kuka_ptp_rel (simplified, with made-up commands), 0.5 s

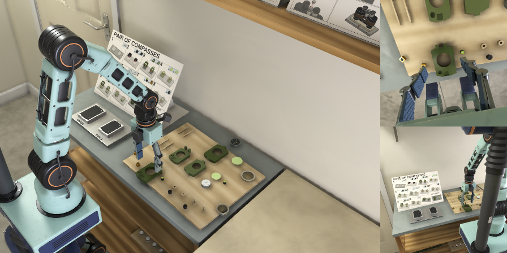R joints 5 11 2 134 -1 36 -6, 362 -14 80, 0 0 -100, 8 -100 0, 82. Torso joints 352. Base. Camera -271 -859 1147, 53 54 -65, 72 -69 2

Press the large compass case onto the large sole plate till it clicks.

PTP_REL {A1 -0.55, A2 1.35, A3 -0.59, A4 0.37, A5 0.08, A6 -1.72, A7 3.98}
